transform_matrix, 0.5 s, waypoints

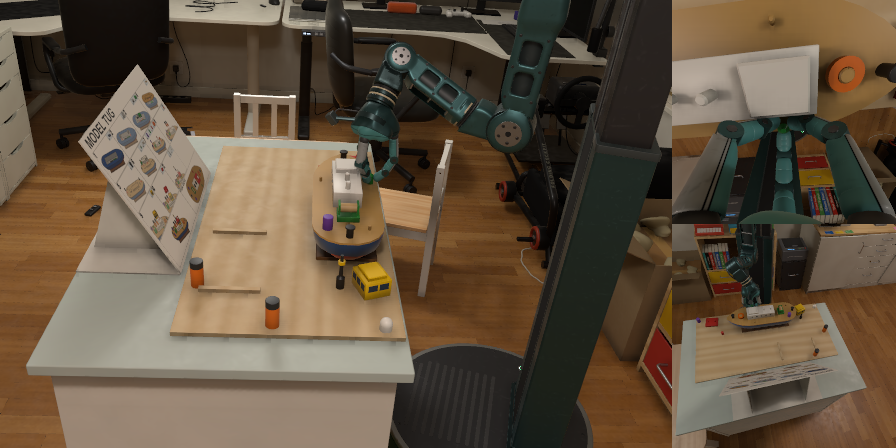R 354 49 102, 0 1 -100, -31 -95 -1, 11, tips 0 -14 152, 12 7 152, -11 7 152. Base. Camera 105 1292 716, 21 -84 -51, -96 -28 6
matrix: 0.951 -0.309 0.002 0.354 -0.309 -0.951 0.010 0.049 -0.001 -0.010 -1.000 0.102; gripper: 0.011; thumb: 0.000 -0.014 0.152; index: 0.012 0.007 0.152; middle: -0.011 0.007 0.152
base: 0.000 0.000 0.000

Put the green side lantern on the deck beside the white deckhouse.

matrix: 0.951 -0.309 0.001 0.354 -0.309 -0.951 0.009 0.049 -0.001 -0.009 -1.000 0.101; gripper: 0.019; thumb: 0.000 -0.019 0.153; index: 0.014 0.008 0.152; middle: -0.014 0.008 0.152
